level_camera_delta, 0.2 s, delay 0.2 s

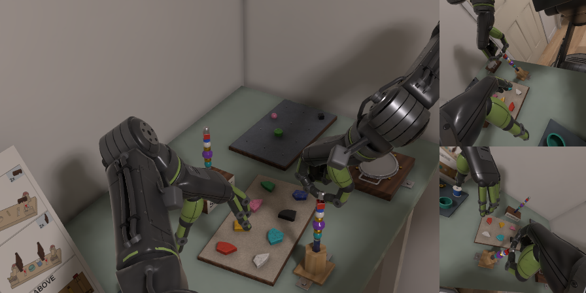R 145 631 741, 0 100 -2, -67 1 74, 2, tips 18 32 106, 20 53 107, 6 44 64, -11 42 58, -22 41 52. L -34 653 689, 2 100 -1, -90 1 -43, 96, tips 15 12 123, 21 -106 124, 4 -106 125, -13 -107 122, -28 -104 102. Base. Camera 789, -2 57 82, 100 3 0

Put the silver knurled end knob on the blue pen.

R500494500500500500498t500502499i500496498m500500501r500500500l500500501 L500500500500500500500 B500500500
